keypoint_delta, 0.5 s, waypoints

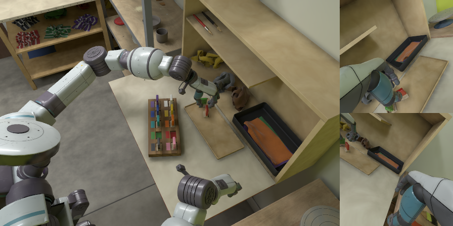R 167 939 339, 0 100 0, 90 0 43, 74, tips 21 10 153, 30 105 154, 5 106 155. L 167 977 797, 5 100 0, -100 5 -2, 22, tips 21 -37 153, 30 -79 155, 6 -79 154. Base. Camera 1088, 0 80 61, 100 0 0

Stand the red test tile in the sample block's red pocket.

R500500500t500500500i500500500m500500500 L512526511500500500500500500t500500500i500499500m500500500 B500500500
